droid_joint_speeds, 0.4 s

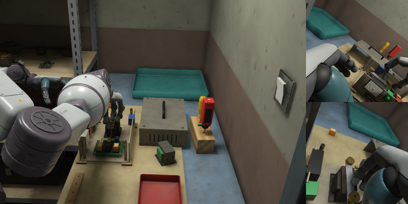R joints 45 63 -59 123 43 -52 30, 543 -207 905, 0 1 -100, 86 51 1, 36, tips 18 27 154, 34 83 154, 9 83 154. L joints -12 32 -14 130 54 -31 43, 416 44 935, 7 -92 -39, -100 -7 0, 105, tips 21 5 153, 30 -121 155, 6 -121 154. Torso joints 553. Base. Camera 77 -1203 1549, 50 74 -45, 84 -54 3

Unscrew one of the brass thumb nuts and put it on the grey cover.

[-0.03, 0.03, 0.00, 0.01, -0.01, 0.03, 0.00, 0.75, 0.012, 0.016, -0.002, 0.000, 0.000, 0.000, 0.000, 0.000, 0.000, 0.00, -0.01, 0.00, 0.00, -0.01, -0.01, 0.00, 0.11, 0.000, 0.000, 0.000, 0.000, 0.000, 0.000, 0.000, 0.000, 0.000, 0.000, 0.000, 0.000, 0.000]
